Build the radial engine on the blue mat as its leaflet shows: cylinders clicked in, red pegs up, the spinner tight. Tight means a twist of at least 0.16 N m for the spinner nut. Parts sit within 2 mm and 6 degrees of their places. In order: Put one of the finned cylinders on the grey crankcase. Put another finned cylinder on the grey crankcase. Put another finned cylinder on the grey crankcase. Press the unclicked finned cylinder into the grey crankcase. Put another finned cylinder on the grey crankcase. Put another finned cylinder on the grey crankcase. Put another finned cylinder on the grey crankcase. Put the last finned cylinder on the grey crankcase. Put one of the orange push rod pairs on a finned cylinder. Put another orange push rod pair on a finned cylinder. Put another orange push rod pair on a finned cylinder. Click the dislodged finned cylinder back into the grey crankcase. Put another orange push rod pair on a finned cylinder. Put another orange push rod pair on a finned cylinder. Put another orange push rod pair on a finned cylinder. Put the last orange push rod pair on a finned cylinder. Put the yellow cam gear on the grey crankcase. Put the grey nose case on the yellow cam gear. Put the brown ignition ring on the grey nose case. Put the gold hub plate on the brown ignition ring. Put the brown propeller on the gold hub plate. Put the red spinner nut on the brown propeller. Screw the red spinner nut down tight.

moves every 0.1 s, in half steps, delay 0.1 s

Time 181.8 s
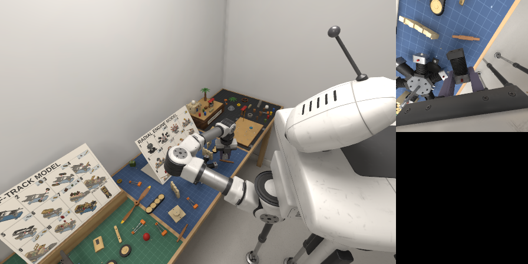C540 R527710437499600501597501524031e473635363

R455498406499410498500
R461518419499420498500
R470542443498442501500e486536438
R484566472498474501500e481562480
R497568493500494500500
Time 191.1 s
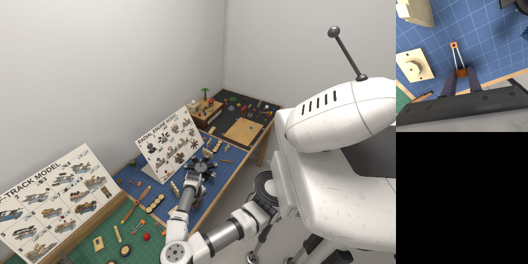C540 R487734384499600500574500567026e480653296

R500398504500502500500
R509394527500518500500e499454516
R517410554499538498500
R528440584499564498500
R533466604500580500500
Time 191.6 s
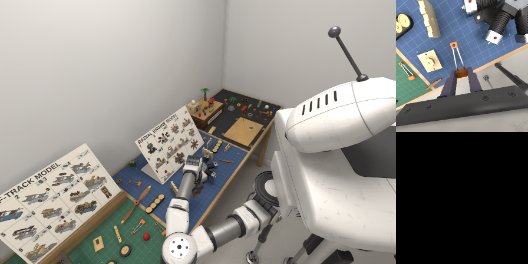C540 R491710395500600500590500544026e477643306

R532492598500572500500
R525508575502556499500
R515520540502532499500
R504526513
R499518503
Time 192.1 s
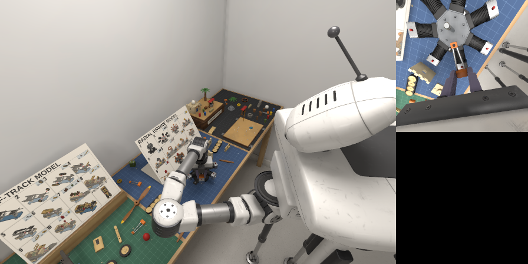C540 R496712411500600500600500503026e470645325

hold
hold
hold
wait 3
R500504500
R502508499500502500500
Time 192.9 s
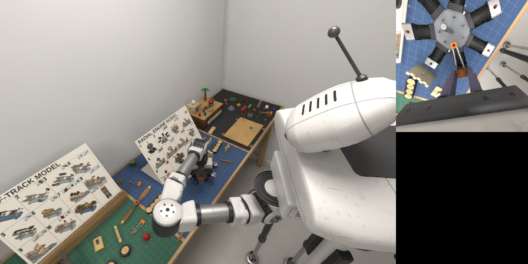C540 R496713411500600500600500504026e470646325

R502508499
R500506500
hold
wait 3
R499502498
R499504498
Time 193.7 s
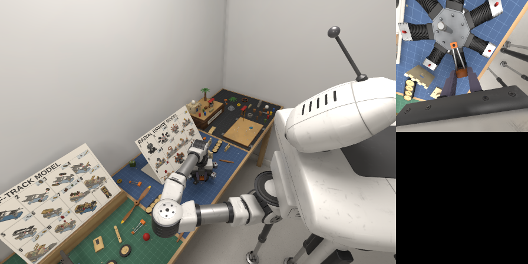C540 R496715411500600500600500503026e470646325

R500504500
hold
hold
hold
R500502500
R500504500
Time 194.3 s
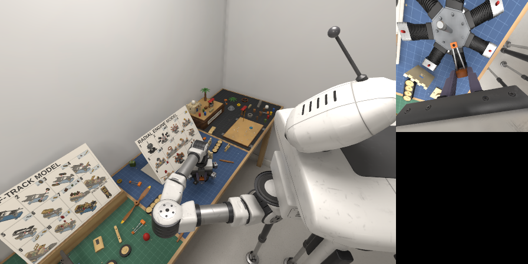C540 R496716411500600500600500503026e469647325

R500504500
R500504500
hold
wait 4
R500500500500500500512
hold
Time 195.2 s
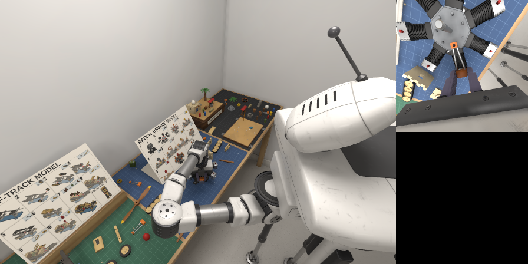C540 R496716411500600500600500503026e469647325

hold
hold
R500490500
R500474500
R486464485500494500528
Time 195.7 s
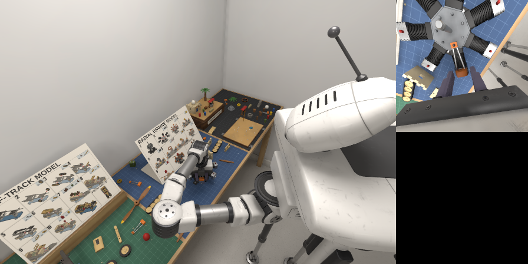C540 R496715411500600501600500503038e470646325

R462464458500484500500
R441480433500474500500
R428500419500468500500e534510401
R421514414500464500500
R420520412500464500500
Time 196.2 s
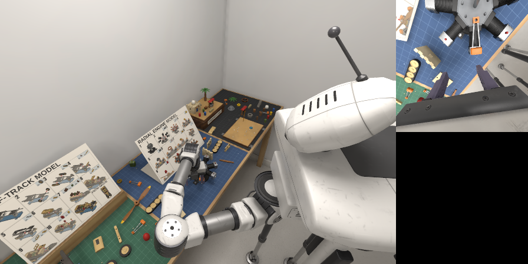C540 R480710393500600501596500527066e478646303

R420520412500464500500
R420518412498464501500
R420518412498464501500
R420520412500464500500
R425518419500466500500
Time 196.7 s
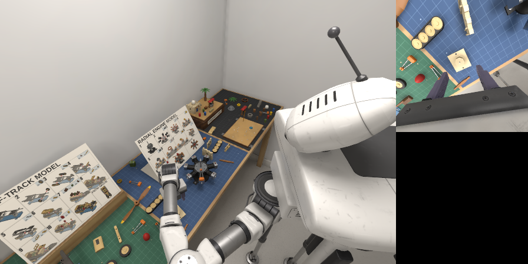C540 R460715371500600501584500555066e490649284

R435516429500472500500
R450512447498478501500
R467508465498486501500
R482502482500492500500
hold
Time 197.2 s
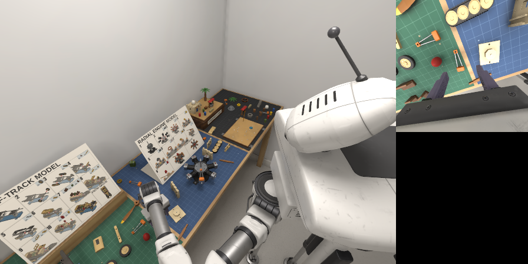C540 R446718356500600500570500571066e494650279

hold
R500500500
hold
hold
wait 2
R511510486498500501494
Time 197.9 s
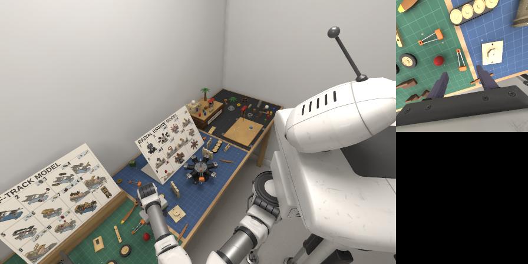C540 R446718356500600501570500572066e494650279

R519522475
R515550481
R505574493
R500570500500500500494
R498552501
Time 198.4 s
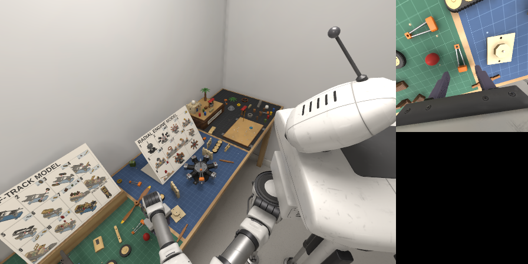C540 R449732352500600500570500572056e496656277

R500538500501500502494
R500530500
R500518500500500500494
hold
R500500500500500500496
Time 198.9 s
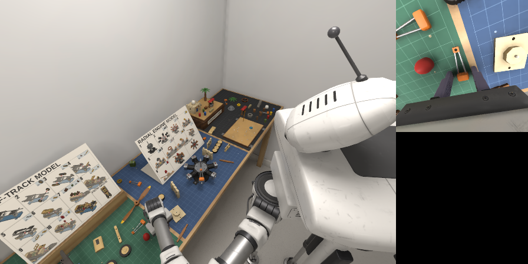C540 R449738352499600500570501572044e495660277

hold
R500500500500500500494
hold
R500500500500500500494
hold
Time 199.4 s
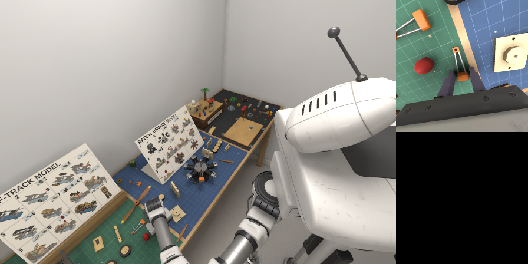C540 R449738352499600500570501572028e495660277

R500500500500500500494
hold
R500496500
R500480500e502496499
R500456500500500500494e504484498
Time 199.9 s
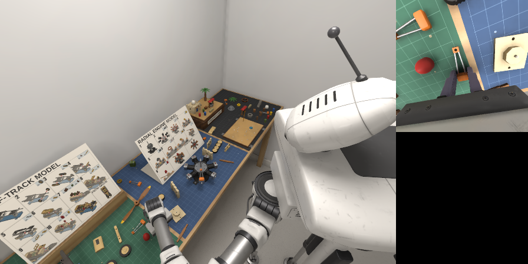C540 R449737352499600500570501572026e495659277

R500420500e507464497
R503394505500504500500
R516396532500524500500
R531416565500546500500
R543450593500566500500
